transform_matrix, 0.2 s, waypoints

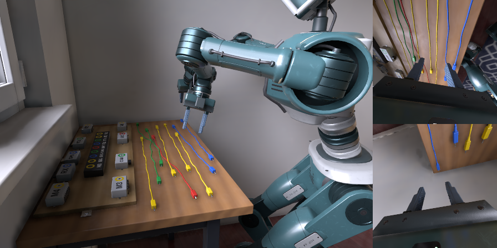R 509 -347 893, 25 -51 -82, 89 45 -1, 52. L 406 -20 858, 17 35 -92, -94 -24 -26, 52. Base. Camera 210 839 1155, 24 -92 -30, -97 -25 0
right matrix: -0.376 0.893 0.250 0.509 0.729 0.451 -0.515 -0.347 -0.572 -0.011 -0.820 0.893; gripper: 0.052
left matrix: 0.308 -0.937 0.166 0.406 -0.906 -0.235 0.351 -0.020 -0.290 -0.258 -0.922 0.858; gripper: 0.052
base: 0.000 0.000 0.000

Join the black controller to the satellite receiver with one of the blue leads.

right matrix: -0.374 0.891 0.260 0.525 0.731 0.455 -0.508 -0.362 -0.571 0.000 -0.821 0.860; gripper: 0.023
left matrix: 0.346 -0.938 0.027 0.365 -0.857 -0.304 0.415 -0.012 -0.381 -0.167 -0.909 0.848; gripper: 0.023
